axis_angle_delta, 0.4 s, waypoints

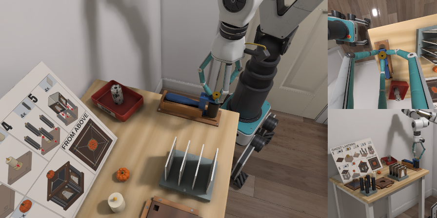R 478 0 109, 0 1 -100, 94 -35 0, 28, tips 0 -21 199, 17 10 199, -17 11 199. Base. Camera 934 174 598, -49 -41 -77, -64 77 0

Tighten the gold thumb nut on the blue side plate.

position: 0.0 0.0 0.0; rotation: 0.00 0.00 1.00 58.9; gripper: 3.0; thumb: 0.0 -0.1 0.0; index: 0.1 0.1 0.0; middle: -0.1 0.0 0.1
base: 0.0 0.0 0.0
